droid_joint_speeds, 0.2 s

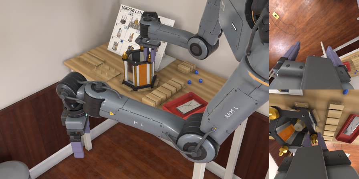R joints 3 9 40 85 55 -96 20, 290 -587 174, 0 0 -100, -90 44 0, 25. L joints 16 -6 -21 85 1 -103 21, 496 63 247, 0 0 -100, 0 -100 0, 94. Torso joints 656. Base. Camera 281 712 917, 6 -81 -58, -100 -5 -3

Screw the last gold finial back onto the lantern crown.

[0.05, 0.08, -0.12, -0.11, 0.51, -0.02, 0.75, 0.61, 0.00, 0.00, 0.00, 0.00, 0.00, 0.00, 0.00, 0.00, 0.000, 0.000, 0.000, 0.00]
